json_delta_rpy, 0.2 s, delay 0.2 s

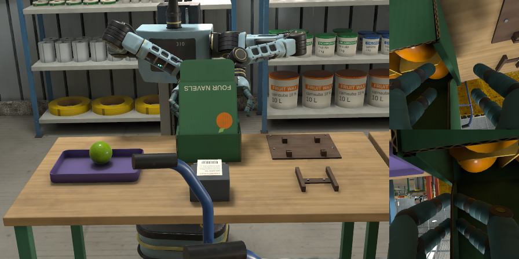R 521 93 151, 93 2 -38, 0 100 7, 0, tips 19 -9 130, 19 5 129, -19 8 130, -19 -6 129. L 476 296 134, 67 6 -74, 8 98 15, 46, tips 19 31 131, 19 -31 131, -19 -31 131, -19 31 131. Base. Camera 2316 378 792, -92 -12 -36, -12 99 -3

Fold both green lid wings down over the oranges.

{"left": {"position": {"x": 1.6, "y": -1.7, "z": -5.9}}}
